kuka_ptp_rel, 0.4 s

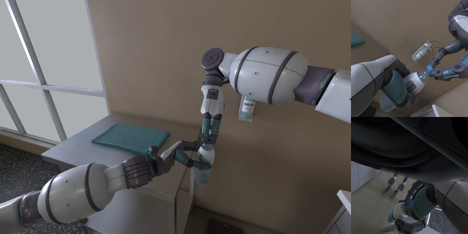R joints 123 13 -89 72 132 -112 -112, 665 59 275, 0 0 -100, -100 0 0, 20, tips 22 37 152, 30 75 153, 6 80 154. L joints 53 57 -43 127 21 -26 123, 667 73 176, 24 -95 -21, -97 -25 0, 53, tips 21 -19 153, 30 -92 154, 6 -93 155. Torso joints 472. Camera 207 30 564, 85 30 -44, 33 -94 0

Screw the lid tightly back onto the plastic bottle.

R: PTP_REL {A1 -0.20, A2 -0.21, A3 -0.06, A4 -0.03, A5 -0.12, A6 0.24, A7 0.04}
R: GRIP(4.8)
L: PTP_REL {A1 -1.46, A2 -1.09, A3 1.17, A4 -0.33, A5 -0.88, A6 0.98, A7 0.42}
L: GRIP(37.9)
